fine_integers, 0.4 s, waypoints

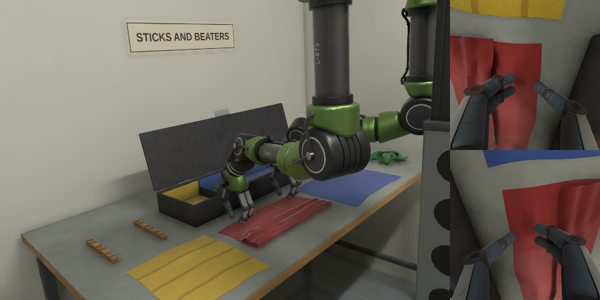R 454 -118 837, 0 0 -100, -100 0 0, 30, tips 0 -24 146, 12 23 147, -12 23 147. L 452 120 837, 0 0 -100, 100 1 0, 30, tips 0 24 146, 12 -23 147, -12 -23 147. Base. Camera -289 822 1295, 72 -65 -24, -68 -73 -8
45352,-11841,83747,22213,-22195,-36,2966,0,-2358,14571,1151,2320,14680,-1152,2317,14661,45245,12046,83727,22133,22287,-3,2999,0,2400,14568,1152,-2307,14668,-1151,-2311,14686,0,0,0

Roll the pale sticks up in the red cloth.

45606,-11837,81660,22210,-22195,-38,2977,0,-2382,14577,1152,2261,14712,-1151,2283,14734,45491,11957,81617,22133,22287,-4,3038,0,2371,14547,1151,-2338,14676,-1152,-2301,14692,-9,2,-1
